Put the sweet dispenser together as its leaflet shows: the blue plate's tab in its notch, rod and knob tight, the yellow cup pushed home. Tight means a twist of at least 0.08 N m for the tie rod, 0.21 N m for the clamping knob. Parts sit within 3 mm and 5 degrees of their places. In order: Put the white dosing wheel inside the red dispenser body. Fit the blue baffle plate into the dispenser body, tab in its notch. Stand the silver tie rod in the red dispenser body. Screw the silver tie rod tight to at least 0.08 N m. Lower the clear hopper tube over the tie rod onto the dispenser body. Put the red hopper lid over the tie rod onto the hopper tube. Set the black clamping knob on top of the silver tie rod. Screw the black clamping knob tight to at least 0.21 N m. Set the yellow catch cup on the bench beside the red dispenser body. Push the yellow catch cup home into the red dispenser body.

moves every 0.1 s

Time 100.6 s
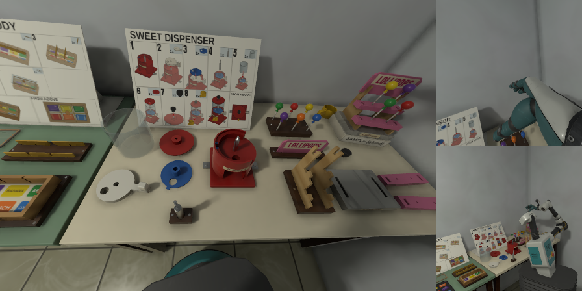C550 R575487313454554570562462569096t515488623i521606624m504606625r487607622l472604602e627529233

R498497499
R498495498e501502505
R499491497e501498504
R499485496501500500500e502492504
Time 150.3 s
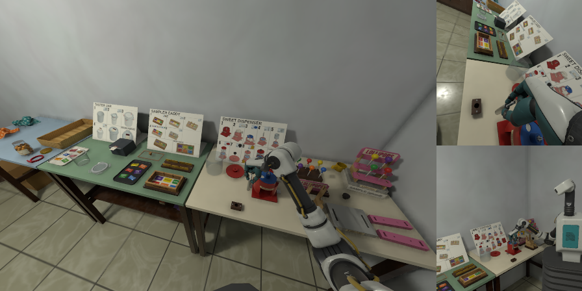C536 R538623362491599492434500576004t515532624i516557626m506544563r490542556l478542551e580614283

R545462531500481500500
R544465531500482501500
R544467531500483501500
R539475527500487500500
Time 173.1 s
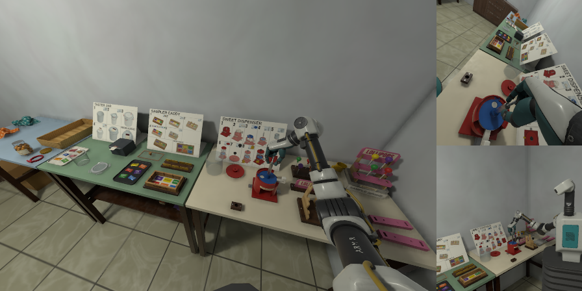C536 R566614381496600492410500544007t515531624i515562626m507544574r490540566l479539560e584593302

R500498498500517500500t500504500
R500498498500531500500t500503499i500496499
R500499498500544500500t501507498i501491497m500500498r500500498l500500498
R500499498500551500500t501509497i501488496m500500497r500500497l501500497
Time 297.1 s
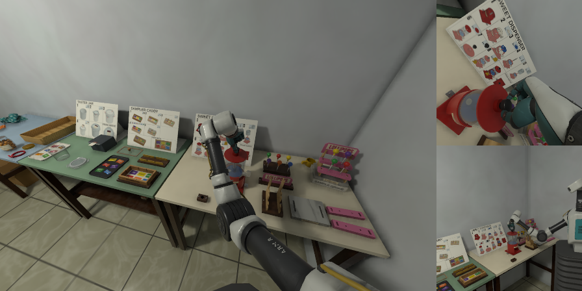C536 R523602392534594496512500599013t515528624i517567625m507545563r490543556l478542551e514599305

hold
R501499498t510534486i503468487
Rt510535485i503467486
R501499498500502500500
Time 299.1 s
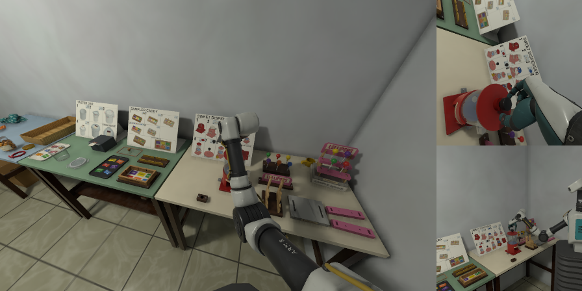C536 R524602392524596513449501586024t516520624i517574625m507544567r490541558l478541553e526605305

R500498497498448504500t499500500i498499500m500500506r500499504l501498506
R501498496502446500500i499498500m500500505
R501498494510445496500m500500504r500500502
R501499494514442496500r500500502l500500502
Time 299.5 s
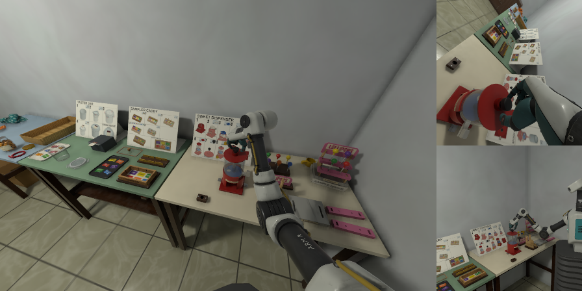C536 R524602391512595528408500540023t515520624i515573625m507544573r490540562l479539558e544603309

R501500495513441498500r500500502
R502498497509456500500r500500502
R501498498504478502500m500500501r500500502
R499498498501493501500r500500502
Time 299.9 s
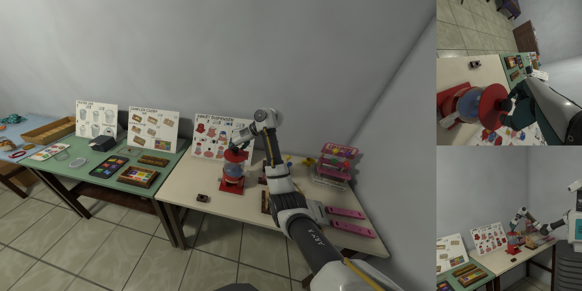C536 R524602391493591542402500482023t515520624i515573625m507544574r490540565l478539559e553598311

hold
hold
hold
R500498499500502500500t500502500i500498500
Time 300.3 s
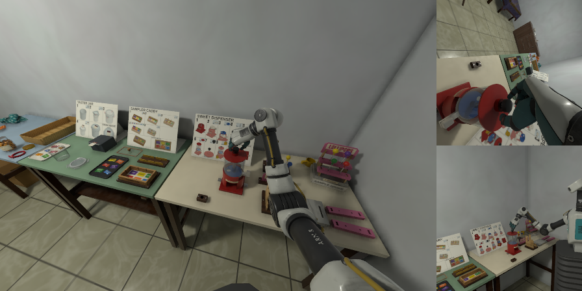C536 R524602391492591542402500482023t515520624i515573625m507544574r490540566l478539559e553598312

R499498500500505500500t500508500i500492500
R498498499500510500500t501511498i501490498m500500499r500500499
R498498499500516500500t502524493i503476493m500500497r500500497l501500498
R498499499500526500500t504535485i506464484
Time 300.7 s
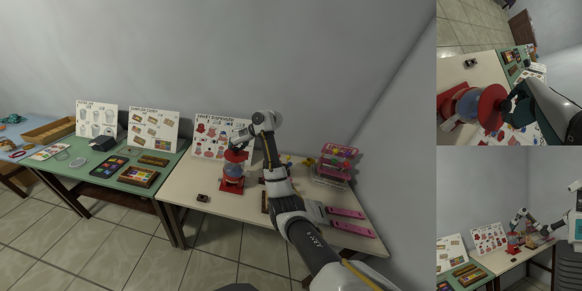C536 R524602391499591542400500498013t515528624i516568625m507544572r490540564l479539558e553601310

R497498499500534500500t505537482i506462481m500500497r500500497l501500497
R497498500501539500500t507540481i507460480m500500497r500500497
R498498501501539499500m500500497l500500498
R500498499500492500500t512541480i505463482m500500497r500500497l500500498
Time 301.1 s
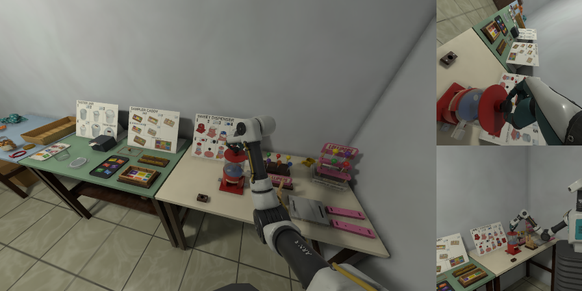C536 R523602391517591538410499543012t507527624i517564624m507544569r491540561l479539555e542608306

Rt515542479m500500497l500501498
Rt515544478i505466484m500500497r500500497l500501498
hold
R500499499500500499500t511541479i506462481m500500497r499501498l500501498
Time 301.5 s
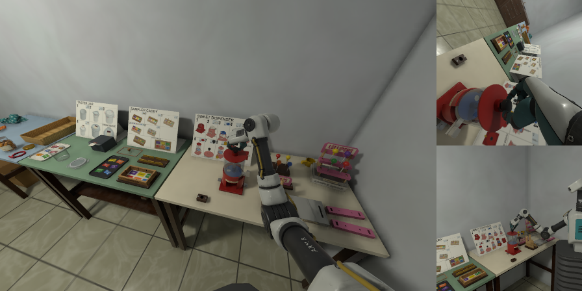C536 R523602391508591541402499521012t512528624i516567625m507544565r491540558l479540553e547605307

R499499499500502499500t511537482i506464483
R499499500500507499500t511535484i505467485m500501498l500501498
R499499500500513500500t511534486i505469487r500501499
R499499500500517500500t511533487i505470488
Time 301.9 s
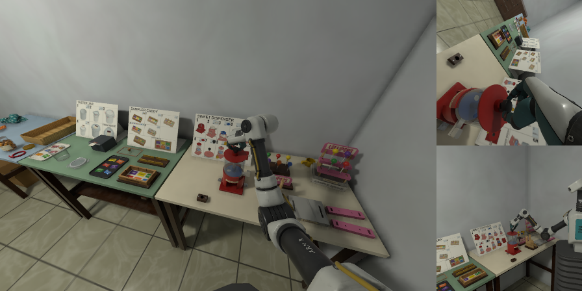C536 R523602391512591539405499532013t512527624i515566625m507545563r490541557l478542551e545606307

R499499500501516500500t512532487i505472489r500502499
R500499500501511499500t512531487i505473489
Rt512531488i505474490
Rt512532487
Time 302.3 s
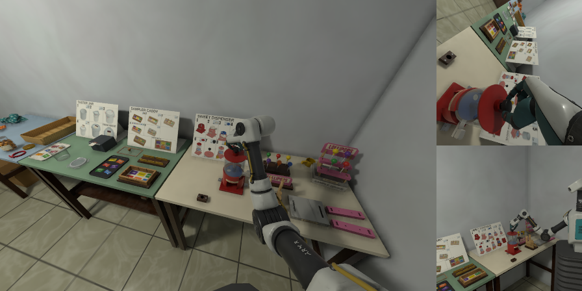C536 R523602391517591538409499542013t513528624i518566625m507545563r490543556l478542551e541608305

Rt512534485i504470487
Rt511539481i503465483
R500500499500504500500t512541479i505463481
R500499501500510500500t513541480i507465483
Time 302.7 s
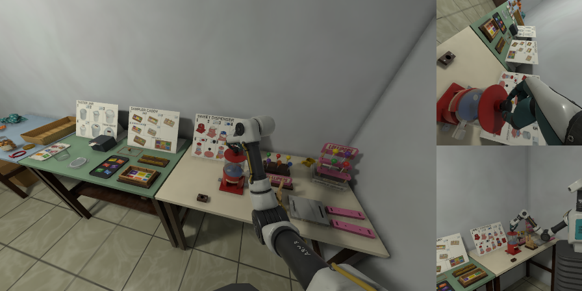C536 R523602391518591538411499545013t513528624i516566625m507545563r490543556l478542551e541608305

R500499501500515500500t513539481i506466484
R499499501500517499500t513538482i505467485
R500499501500513499500t513537483i505468486
R500499500i504469486
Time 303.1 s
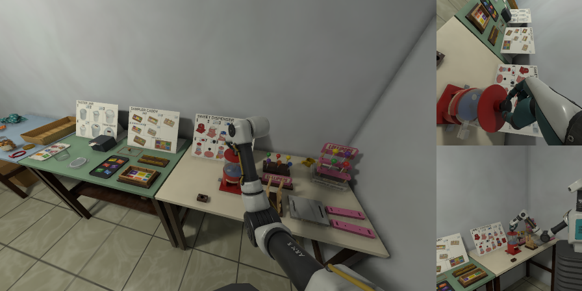C536 R523602391524591534419499559013t512527624i518565625m507545563r490543556l478542551e535608304

R501499500500503500500t514537483
Ri504469487
R501499500
Rt510527490i502478492
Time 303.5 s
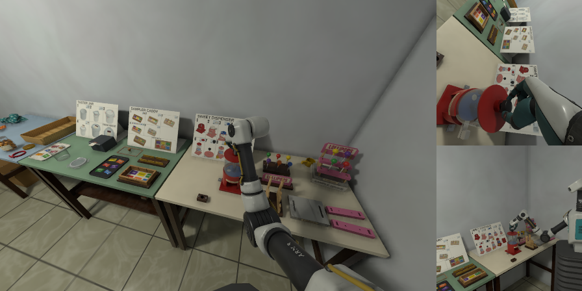C536 R523602391524591533420499560013t513527624i516566624m507545563r490543556l478542551e534608304

Rt503508498i501493498
R501498500t500499500i501501500
R501497500t500498500i501503500
R501495500
R500487499t500499500
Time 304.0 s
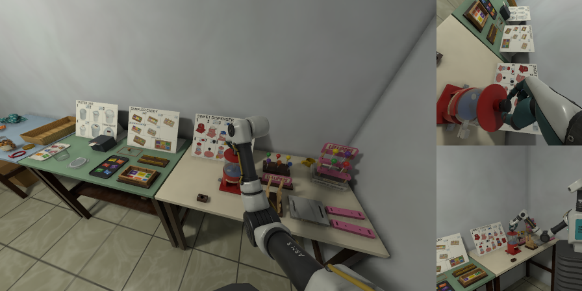C536 R523602391525591533420499561017t513525624i517569625m507545563r490543556l478542551e534608304

R499478498t503502500i499501500m499499511r500497510l501497509
R498474497t502507499i499496500m499499510r500498509l501498508
R498476498t502512497i500491498m500499505r500499504l500499504
R498485499t502515496i502486497m500500497r500500497l500500498
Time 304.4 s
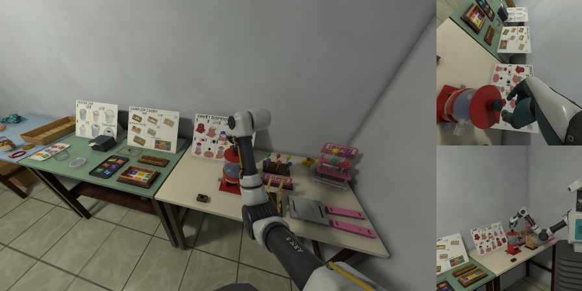C536 R523594391525591533421499561009t515531623i516566624m506544572r490541564l479539558e533604308

R499493499t500493501i499503501m500500502r500500502l500500502
Rm500499503r500500502l500500502
Rt499488503r500500502
Rm500501502r500500502l500500501
